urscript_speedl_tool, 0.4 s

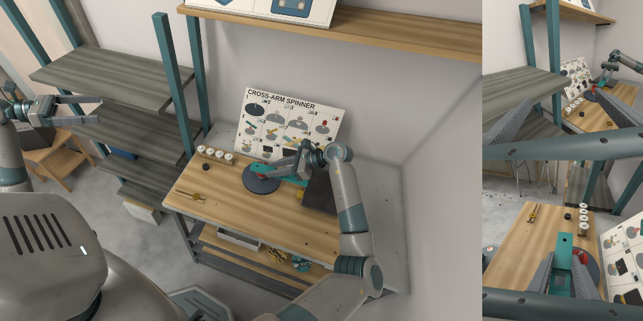R 123 707 538, -71 66 26, 34 0 94, 35. L -484 508 640, 92 20 34, 37 -13 -92, 128. Camera 851, 1 77 64, 100 -2 0

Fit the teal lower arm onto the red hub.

speedl(in_tool([0.091, 0.073, 0.082, 0.00, 0.00, 0.00]), a=5) # right
rq_move(205) # right
speedl(in_tool([0.000, 0.000, 0.000, 0.00, 0.00, 0.00]), a=5) # left
rq_move(0) # left
